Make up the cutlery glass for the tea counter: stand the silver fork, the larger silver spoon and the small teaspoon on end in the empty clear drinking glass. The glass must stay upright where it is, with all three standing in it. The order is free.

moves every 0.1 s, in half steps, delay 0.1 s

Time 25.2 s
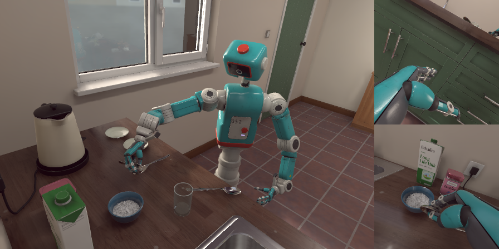C528 R472618399530577444417491444000t510527581i516535583m504536582r494526538l486526534e484609480 L595695458401510509509498600063t510508581i514431582m503430583r492430580l481431568e635648497

R568422481459490478500t502511496m500494497r499501499
R569426480460488475500t502511495l500501500
R570432477460486472500i498493497e514506475
R572436473459486470500e521512470
R571446471462486471500e528516463
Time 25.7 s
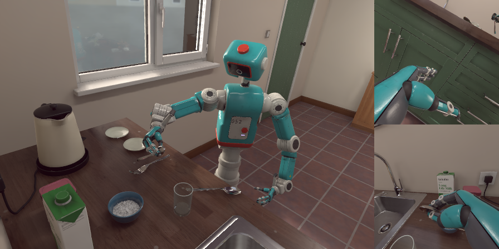C528 R490597392550544425420488441000t510527581i516535582m505536582r493528537l486528534e486610477 L595695458401510509509498600063t510508581i514431582m503430583r492430580l481431568e635648497

R568460471465486471500
R561474471469486473500
R550488474474488477500
R535498480483492483500
R523502488489496488500
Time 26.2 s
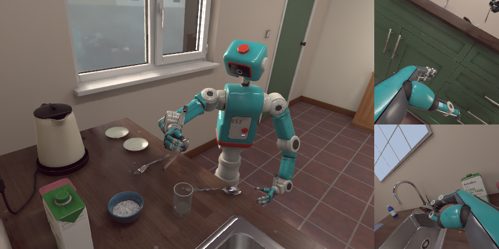C528 R507587384565506424425488435000t510527581i516535582m505536582r493528537l486528534e494615468 L595695458401510509509498600063t510508581i514431582m503430583r492430580l481431568e635648497

R514504495494498495500
hold
hold
hold
hold
R502498503501498494500
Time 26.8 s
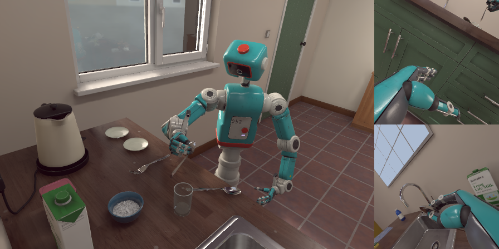C528 R510588382567499426426489434000t510527581i516535582m505536582r493528537l486528534e497617466 L595695458401510509509498600063t510508581i514431582m503430583r492430580l481431568e635648497

R502500503502492486500
R505508504504486475500
R507520503507480468500
R506532501507480468500
R500540500507482473500t503511496i497492497r500501500
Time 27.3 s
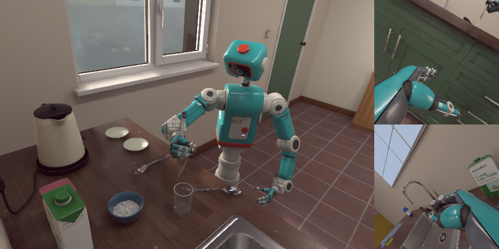C528 R511590382573489432432503427000t510527581i516535582m505536582r493528537l486528534e496618467 L595695458401510509509498600063t510508581i514431582m503430583r492430580l481431568e635648497

R494546502506488481500
R491548504505492489500
R494550505506496498500
R500550503506498505500
R504548502506500508500
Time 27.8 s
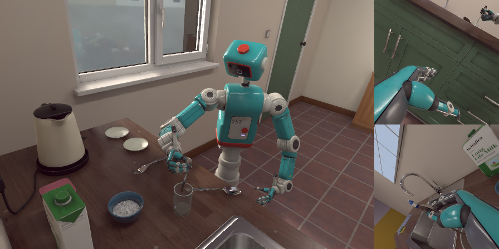C528 R509602381577482439441516421000t510527581i514535583m505536582r493529537l486528534e496621469 L595695458401510509509498600063t510508581i514431582m503430583r492430580l481431568e635648497

R508544501507500510500
R509536499508500511500
R510528497508500511500
R509516499506500508500
R507508500503500505500t501511495i500491496
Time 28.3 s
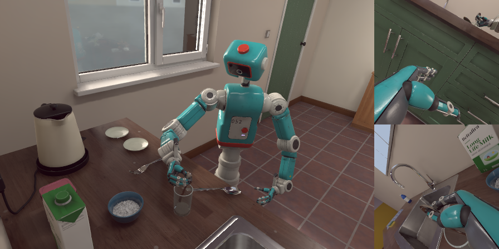C528 R510613380578493438440516422000t510527582i514535583m505536582r493529537l486528534e497623469 L595695458401510509509498600063t510508581i514431582m503430583r492430580l481431568e635648497

R506504501
R504502502t501509496i500493497m499496497
Rt501503499i499498499m500498499
Rt501499500i498502500m500501500
Rt501497500i498504500m500503500
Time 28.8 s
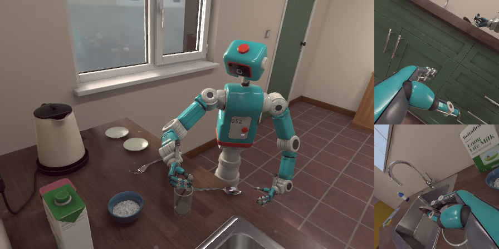C528 R511614380578496438439516422000t510527581i516534583m504536582r493529537l486528534e498623469 L595695458401510509509498600063t510508581i514431582m503430583r492430580l481431568e634648497

R504502502499500498500t500495500i499505500m500505500
Rt500482500i499518500m500517500r500498502l500498502
Ri500517500m500516500r500499502l500499502
Rt500487500i501513500r500499504l500498505
hold
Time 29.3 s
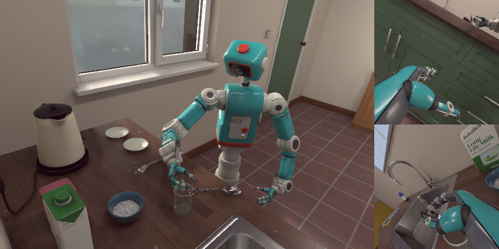C528 R511615380578497438439516422032t510510582i514552583m505552582r493527539l486526535e498623468 L595695458401510509509498600063t510508581i514431582m503430583r492430580l481431568e634648497

Rl500499504
Ri501500500r500500501l500500504
Ri501500500r500500501l500501504
Rr500500501
Rr500500501
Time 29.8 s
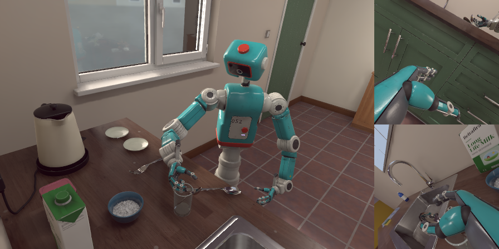C528 R511615380578497438439516422037t510507582i515554583m505555582r493527542l486525541e498623468 L595695458401510509509498600063t510508581i514431582m503430583r492430580l481431568e634648497

Rl500500502
hold
Rl500500501
Rr500499500
R498496511l500500499
R494484522e478492518
R496474540501494509500l500500499
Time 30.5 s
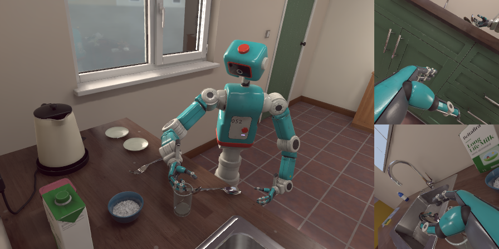C528 R511614381578497438439516422037t510507582i516554583m505555582r493526543l486526542e497623469 L595695458401510509509498600063t510508581i514431582m503430583r492430580l481431568e634648497

R510468559505484531500l500500499
R529476565511476549500l500500499
R546494558514472557500l500500499
R557512545514470561500l500500499
R563522536513470562500l500500499
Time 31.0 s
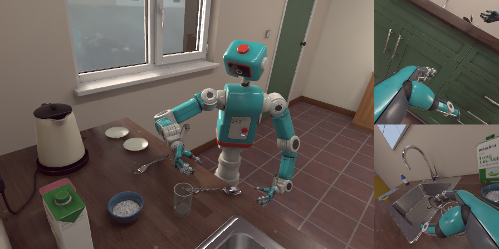C528 R517611394583531454451503413037t510507582i516554583m505555582r493526543l486526541e488616477 L595695458401510509509498600063t510508581i514431582m503430583r492430580l481431568e635648497

R565530532513470562500i500499500m500499501l500500499
R565536529514470561500l500500499
R566542527514470561500
R565544522513470559500
R563544516512474551500
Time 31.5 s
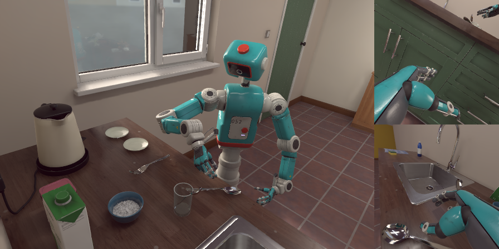C528 R533622402561577481478494403037t510507582i516554583m505554583r493526543l486526540e490614472 L595695458401510509509498600063t510508581i514431582m503430583r492430580l481431568e635648497

R558542512509480540500
R546536509507488527500
R531524505504494512500
R517514503
R507506503500500500500
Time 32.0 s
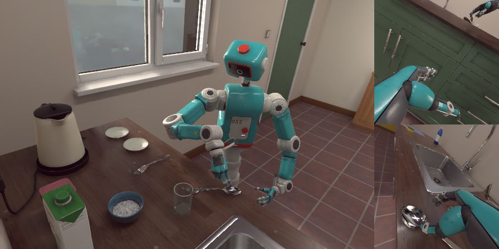C528 R545631404540592494492497400037t510507582i516554583m505554583r493526543l486526540e498615464 L595695458401510509509498600063t510508581i514431582m503430583r492430580l481431568e635648497

R501500502
hold
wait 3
R498500501
hold
hold
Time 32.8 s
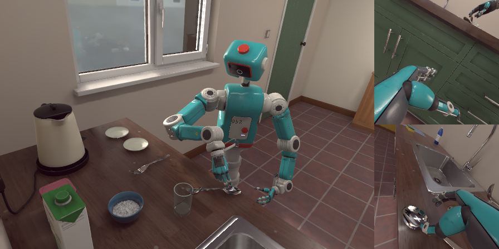C528 R545632404540592494492497400037t510507582i516554583m505554583r493526543l486526540e498615464 L595695458401510509509498600063t510508581i514431582m503430583r492430580l481431568e635648497

hold
R506512501
R511524502500498503500
R516528501
R516528501
R513528501
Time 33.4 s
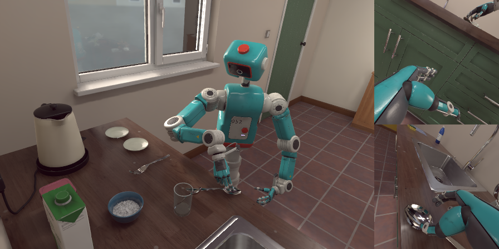C528 R547636404539592494493497400037t510507582i516554583m505554583r493526543l486526540e499617463 L595695458401510509509498600063t510508581i514431582m503430583r492430580l481431568e635648497

R508526501
R504522502e502500499
R501516504
R500510503
R500506503t500506501i500495500m500494500
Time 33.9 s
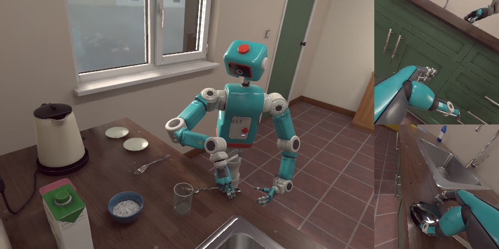C528 R549643403539592494493497400037t510507582i516554583m505554583r493526543l486526540e500619464 L595695458401510509509498600063t510508581i514431582m503430583r492430580l481431568e635648497

R501504504
R500502507i500495500m500494500
Rt499505500i500494500m500494500
R499502506t498505500i500494500m500494500
R500502507i500494500m500494500
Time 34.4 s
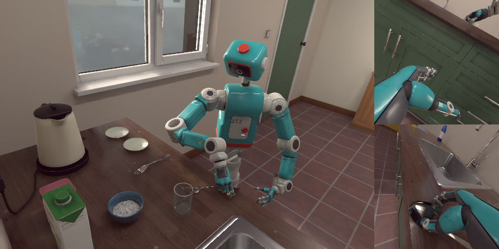C528 R549643404539592494493497400026t512511583i516548583m505547583r493526543l486526540e500619464 L595695458401510509509498600063t510508581i514431582m503430583r492430580l481431568e635648497

R500502507t498506500i500494500m500494500
Rt498507500i500494500m500494500
Rt498507499i500494499m500494499
Rt498508499i500494499m500493499
Rt498508499i500494500
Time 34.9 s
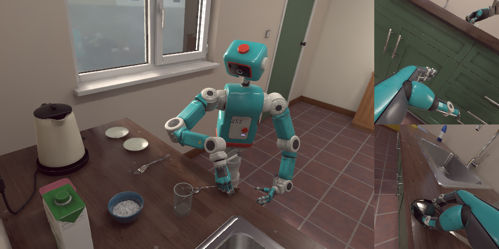C528 R549643405539592494493497400010t512517583i516538583m505537583r493526543l486526540e500619464 L595695458401510509509498600063t510508581i514431582m503430583r492430580l481431568e635648497

Ri499500500
Rt498507500i499500500m499500500
R501502504t498509497i498492497m499496498
Rt499517493i497487495m499492496r500500499l501500498
Rt501523489i497485493m499489494r500500498
